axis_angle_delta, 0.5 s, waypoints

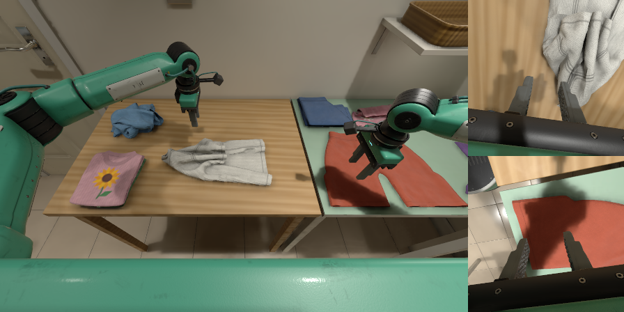R 438 -364 135, -1 2 -100, 100 -1 -1, 49. L 641 135 141, 0 1 -100, -100 0 0, 36. Base. Head 0 53. Camera 129 -1 601, 60 0 -80, 0 -100 0

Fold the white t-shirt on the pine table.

right position: 0.0 0.0 0.0
left position: -4.9 1.2 -5.5; rotation: -0.82 -0.43 -0.37 0.1
base: 0.0 0.0 0.0
head: -0.1 0.0
